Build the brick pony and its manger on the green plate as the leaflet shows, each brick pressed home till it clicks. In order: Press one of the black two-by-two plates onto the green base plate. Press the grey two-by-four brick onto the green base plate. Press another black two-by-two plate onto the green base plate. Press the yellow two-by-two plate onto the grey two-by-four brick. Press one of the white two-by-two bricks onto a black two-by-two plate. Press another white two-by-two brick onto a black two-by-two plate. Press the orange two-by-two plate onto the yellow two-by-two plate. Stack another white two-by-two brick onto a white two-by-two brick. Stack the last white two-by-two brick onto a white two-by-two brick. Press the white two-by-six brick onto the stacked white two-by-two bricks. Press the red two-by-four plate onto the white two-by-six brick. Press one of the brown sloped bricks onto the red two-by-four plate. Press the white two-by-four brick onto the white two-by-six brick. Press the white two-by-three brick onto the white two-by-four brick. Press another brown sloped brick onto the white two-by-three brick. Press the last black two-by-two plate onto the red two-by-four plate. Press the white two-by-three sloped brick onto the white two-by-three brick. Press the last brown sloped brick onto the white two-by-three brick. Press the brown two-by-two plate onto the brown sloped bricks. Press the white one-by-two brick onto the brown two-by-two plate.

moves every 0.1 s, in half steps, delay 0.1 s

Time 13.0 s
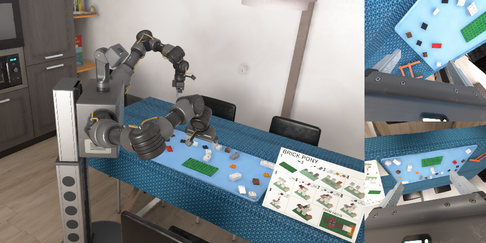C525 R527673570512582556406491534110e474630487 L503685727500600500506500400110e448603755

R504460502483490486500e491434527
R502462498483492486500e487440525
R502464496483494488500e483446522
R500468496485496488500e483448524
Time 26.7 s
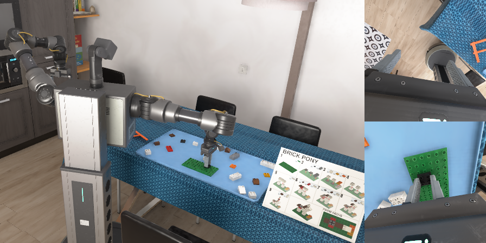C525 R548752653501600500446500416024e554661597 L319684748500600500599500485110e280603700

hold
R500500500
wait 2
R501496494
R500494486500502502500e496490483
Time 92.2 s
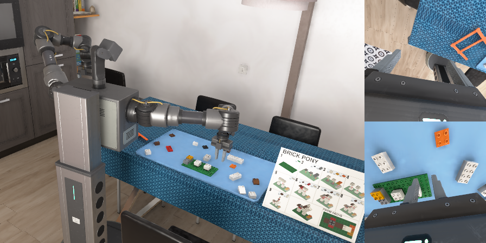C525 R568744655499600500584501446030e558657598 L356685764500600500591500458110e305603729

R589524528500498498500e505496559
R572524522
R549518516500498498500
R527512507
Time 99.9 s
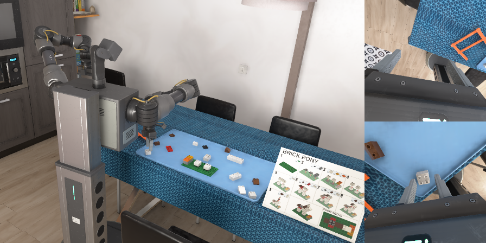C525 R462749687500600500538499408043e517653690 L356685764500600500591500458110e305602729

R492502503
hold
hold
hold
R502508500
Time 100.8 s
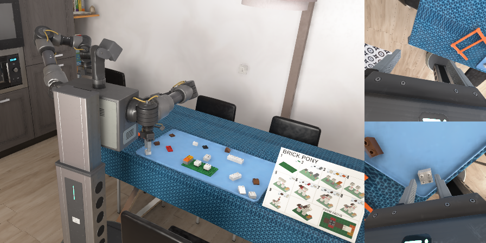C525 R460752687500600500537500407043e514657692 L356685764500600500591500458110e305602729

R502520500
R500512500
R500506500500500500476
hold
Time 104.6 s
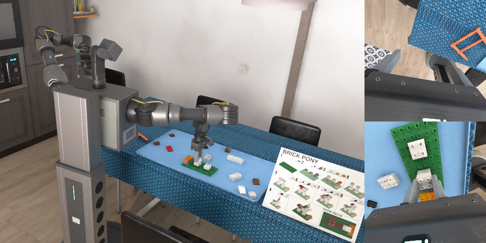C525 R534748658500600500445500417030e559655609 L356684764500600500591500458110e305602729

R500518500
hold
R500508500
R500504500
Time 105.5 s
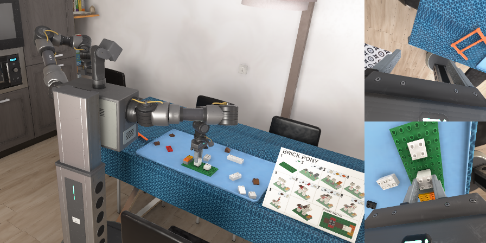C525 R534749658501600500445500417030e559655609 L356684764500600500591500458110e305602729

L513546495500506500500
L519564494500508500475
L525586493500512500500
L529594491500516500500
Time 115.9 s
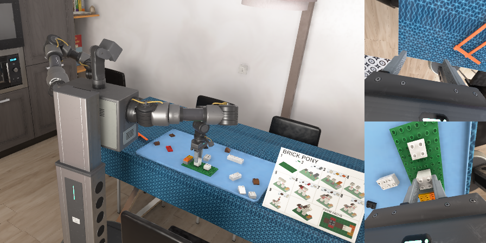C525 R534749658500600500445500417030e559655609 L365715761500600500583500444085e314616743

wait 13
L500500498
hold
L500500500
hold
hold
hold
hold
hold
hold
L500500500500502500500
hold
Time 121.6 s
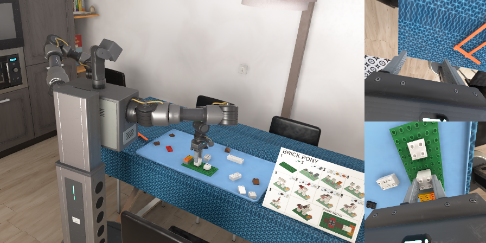C525 R534749658500600500445500417030e559655609 L365716761500600500583500445085e314616743

L500498502
hold
L500500500
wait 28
L500500502
hold
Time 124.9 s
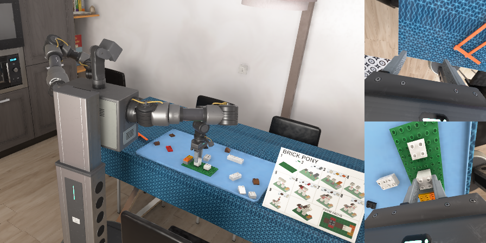C525 R534749658500600500445500417030e559655609 L365715761500600500583500444085e314616743

L500500500
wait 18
L502500500
hold
hold
hold
hold
L500500500500502500500
hold
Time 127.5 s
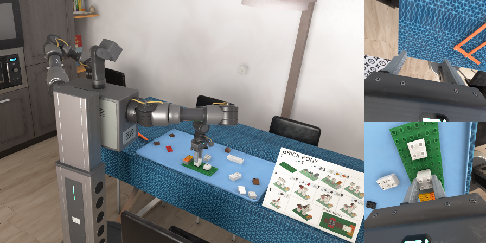C525 R534749658500600500445500417030e559655609 L365715761500600500583500444085e314616743

hold
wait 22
L500500500500498500500
hold
hold
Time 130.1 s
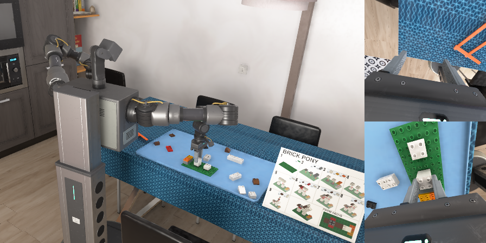C525 R534749658500600500445500417030e559655609 L365715761500600500583500444085e314616743

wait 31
L500500498
hold
hold
hold
hold
L502500502
hold
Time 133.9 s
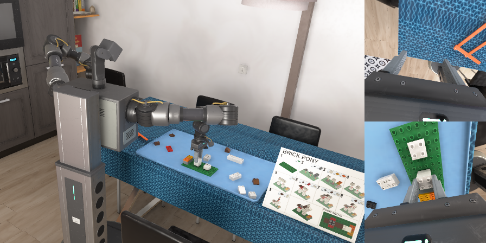C525 R534749658500600500445500417030e559655609 L365715761500600500583500444085e313616743

hold
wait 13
L500500500500502500500
hold
hold
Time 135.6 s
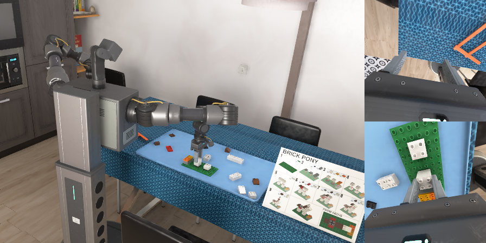C525 R534749658500600500445500417030e559655609 L365715761500600500583500444085e314616743

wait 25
L502500500500498500500
hold
hold
hold
hold
hold
hold
hold
L500500500
hold
hold
hold
hold
hold
hold
hold
hold
hold
L500498500
hold
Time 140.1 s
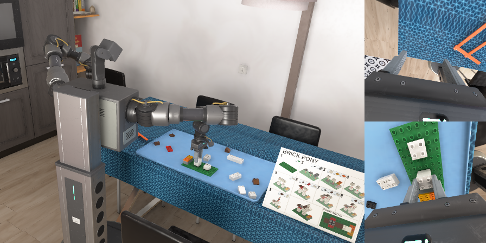C525 R534749658500600500445500417030e559655609 L365716761500600500583500444085e314616743

L500500500
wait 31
L500500502500502502500
hold
hold
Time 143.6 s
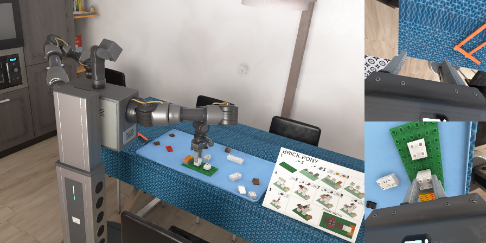C525 R534749658500600500445500417030e559655609 L365715761500600500583500444085e314616743

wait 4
L502500498
hold
hold
hold
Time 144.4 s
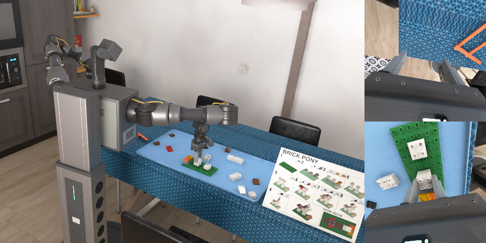C525 R534749658500600500445500417030e559655609 L365715761499600500583500444085e314616743

hold
hold
hold
hold
hold
hold
hold
L500500502
hold
L500500500
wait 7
L500500500500498498500
hold
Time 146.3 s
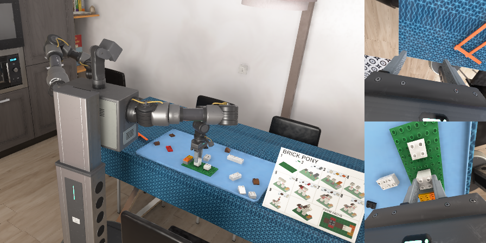C525 R534749658500600500445500417030e559655609 L365715761499600500583500444085e314616743

L500500500500500500500
hold
hold
hold
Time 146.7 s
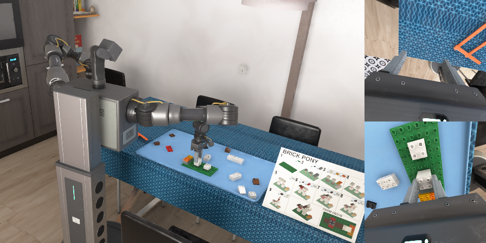C525 R534749658500600500445500417030e559655609 L365715761500600500583500444085e314616743

hold
hold
hold
hold
hold
hold
hold
hold
hold
hold
hold
hold
hold
hold
hold
hold
hold
hold
hold
hold
hold
hold
hold
hold
hold
L502500500
hold
hold
hold
hold
hold
hold
hold
hold
L500500500
hold
hold
hold
hold
hold
hold
hold
hold
hold
hold
hold
hold
hold
hold
hold
hold
hold
L500500500
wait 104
L502500500
hold
hold
hold
hold
hold
hold
hold
hold
hold
hold
hold
hold
hold
hold
hold
L500500500
hold
hold
hold
hold
hold
hold
hold
hold
L500498500
hold
L500500500
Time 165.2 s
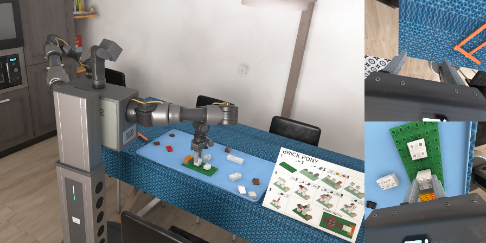C525 R534749658500600500445500417030e559655609 L365715761500600500583500444085e314616743

hold
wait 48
L502500502
hold
hold
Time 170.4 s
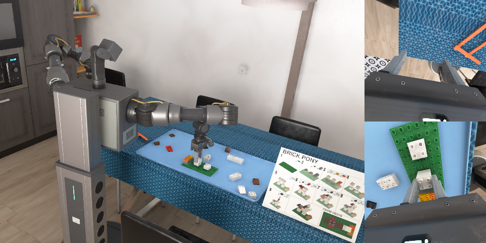C525 R534749658500600500445500417030e559655609 L365715761500600500583500444085e314616743

hold
hold
hold
hold
L500500498
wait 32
L500500502
hold
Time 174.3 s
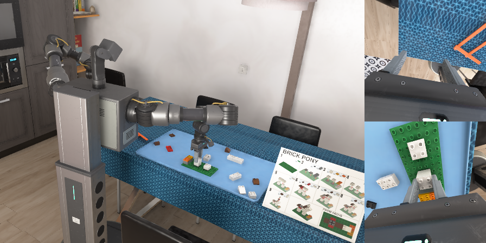C525 R534749658500600500445500417030e559655609 L365715761500600500583500444085e314616743

L500500500
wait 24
L500500498
hold
hold
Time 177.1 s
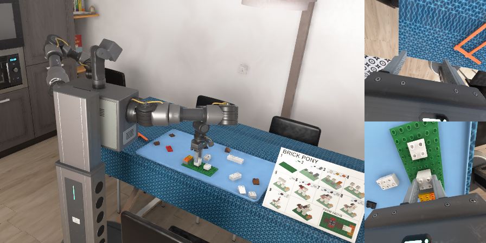C525 R534749658500600500445500417030e559655609 L365715761500600500583500444085e314616743

hold
hold
hold
hold
L502500502
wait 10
L500500498
hold
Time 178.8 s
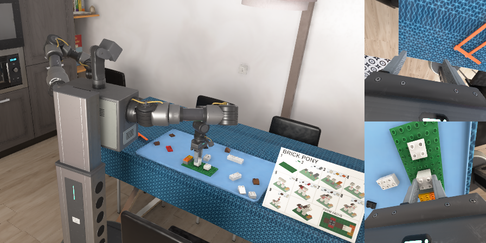C525 R534749658500600500445500417030e559655609 L365715761500600500583500444085e314616743

hold
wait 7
L500498502
hold
hold
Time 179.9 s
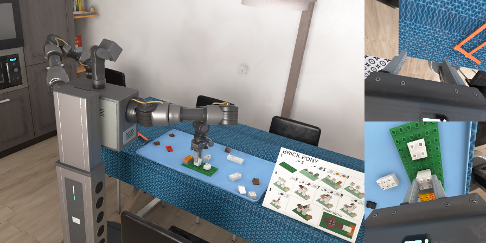C525 R534749658500600500445500417030e559655609 L365715761500600500583500444085e314616743

hold
hold
L502502500
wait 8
L500498500
hold
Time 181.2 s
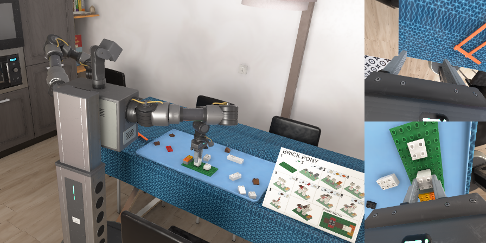C525 R534749658500600500445500417030e559655609 L365716761500600500583500444085e314616743

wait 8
L500502498
hold
hold
hold
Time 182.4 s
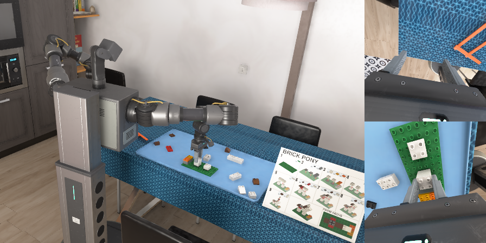C525 R534749658500600500445500417030e559655609 L365716761500600500583500444085e314616743

hold
hold
hold
L502498502
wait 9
L500502500
hold
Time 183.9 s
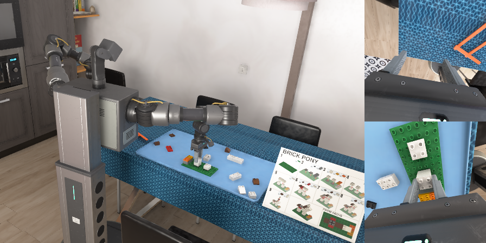C525 R534749658500600500445500417030e559655609 L365715761500600500583500444085e314616743

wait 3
L500498498
hold
L500500500
hold
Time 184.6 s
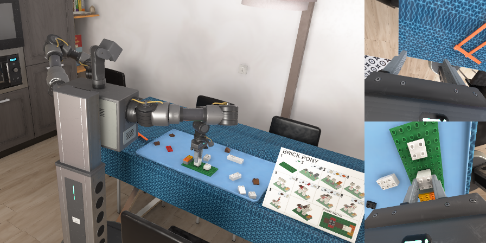C525 R534749658500600500445500417030e559655609 L365715761500600500583500444085e314616743

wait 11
L502498500
hold
hold
hold
hold
hold
hold
hold
hold
hold
L500502500
hold
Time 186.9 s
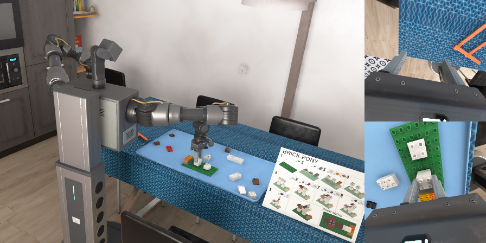C525 R534749658500600500445500417030e559655609 L365715761500600500583500444085e314616743

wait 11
L500498502
hold
hold
hold
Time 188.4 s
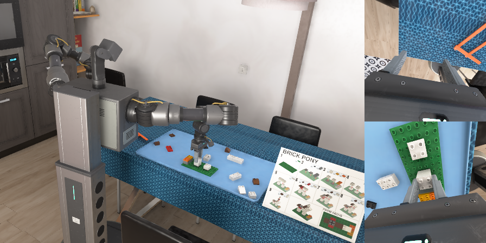C525 R534749658500600500445500417030e559655609 L365715761500600500583500444085e314616743

hold
hold
hold
L502500498
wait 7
L500502500
hold
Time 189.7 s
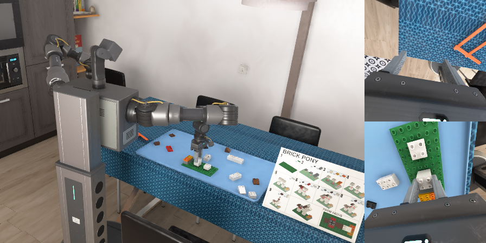C525 R534749658500600500445500417030e559655609 L365715761500600500583500444085e314616743

L500500500
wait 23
L500500502
hold
hold
hold
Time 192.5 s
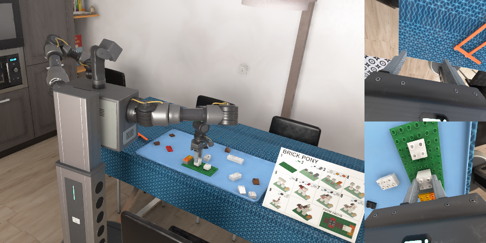C525 R534749658500600500445500417030e559655609 L365715761500600500583500444085e314616743

R500500500
hold
hold
hold
R500500500500500500514
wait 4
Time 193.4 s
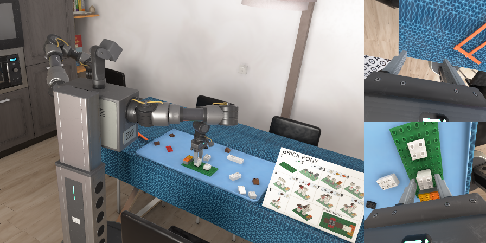C525 R534749658500600500445500417044e559655609 L365715761500600500583500444085e314616743

hold
R500494500
R500478500
R502462496500502500500
R507456491500508500500
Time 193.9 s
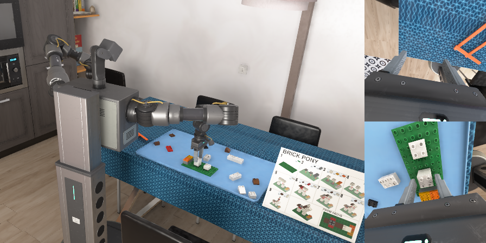C525 R534746658500600500445500417044e559654609 L365715761500600500583500444085e314616743

R518460482500520500495
R532472467500536500500
R548488451500552500500
R562504437500566500500
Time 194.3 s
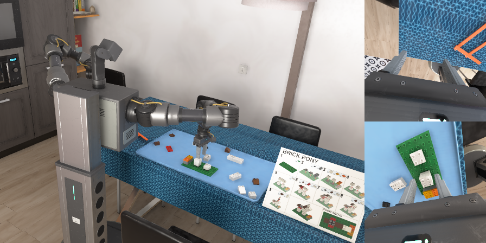C525 R539739653500600500430500428039e559653601 L365716762500600500583500444085e314616743

R571514428500574500500
R573522426500578500500
R573524428500578500500
R570520430498576500500
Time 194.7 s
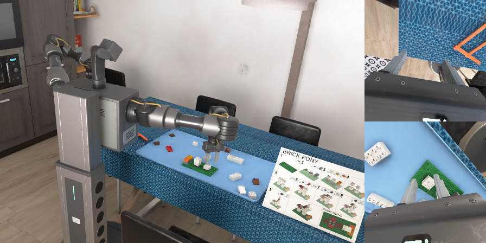C525 R553742639499600500404500473039e555660583 L365715761500600500583500444085e314616743

R568516431498574500500
R569514427498576498500e479508451
R571512428500578498500e479496457 Le502498500
R573510426500578498500e484484466 Le502498498
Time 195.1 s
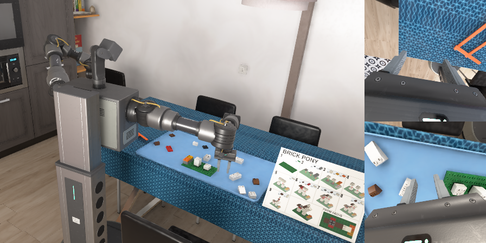C525 R568745625500600500404500526039e550664571 L365715761500600500583500444085e314616743

R573508426500578498500e487480476 Le498500498
R573506428498578498500e492478485
R575506426498578500500e495482493 L500500500
R573506428500578500500e500492500
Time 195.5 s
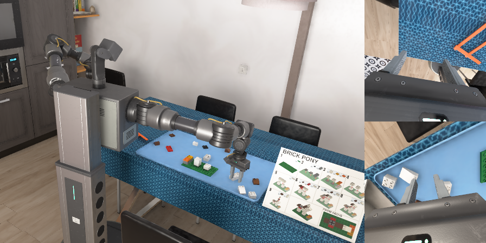C525 R583747610500600500433500574039e548660565 L365715761500600500583500444085e314616743

R570506430500576498500e502502500
R563506439500566498500
R550508449498554500500
R534508466498538500500
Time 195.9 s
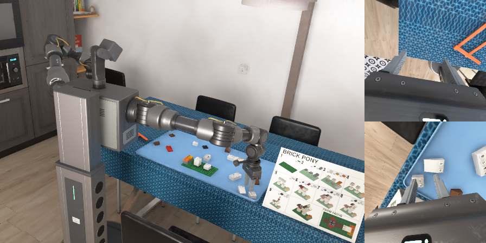C525 R597748596499600500477500597039e548659566 L365715761500600500583500444085e314616743

R520506480500522498500
R509502491500510498500
R502500496
hold
